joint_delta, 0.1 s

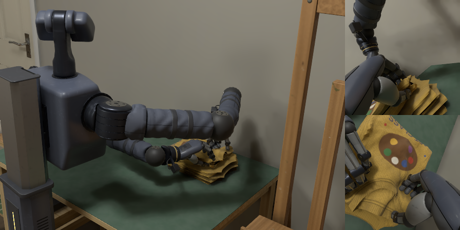R joints 82 36 -84 70 96 -80 -61, 602 -222 76, 4 -37 -93, -5 93 -37, 47, tips 15 15 124, 21 78 125, 4 78 125, -13 78 122, -28 80 109. L joints 44 -11 -88 84 -40 -72 83, 488 -259 73, 70 -26 -66, -62 24 -75, 13, tips 15 -31 125, 21 -60 125, 4 -56 126, -12 -64 121, -28 -60 109. Torso joints 643. Base. Camera -672 -1185 858, 66 64 -38, 70 -71 3

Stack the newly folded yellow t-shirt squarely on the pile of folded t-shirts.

R500500500500500500500499t500499500i499500500m500501500r500500500l500500500 L499500500501499499500490t500494500i500505500m500506499r500504500l501505500 B500500500
